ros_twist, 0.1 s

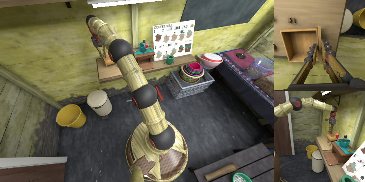R 827 -25 878, 1 1 -100, 19 98 1, 12. Base. Camera 40 152 1484, 44 -30 -84, -56 -83 1

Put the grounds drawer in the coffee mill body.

twist: {linear: {x: -0.223, y: -0.042, z: 0.021}, angular: {x: 0.04, y: 0.01, z: 0.46}}
gripper: {position: 0.000}
cmd_vel: {linear: {x: 0.000, y: 0.000}, angular: {z: 0.00}}
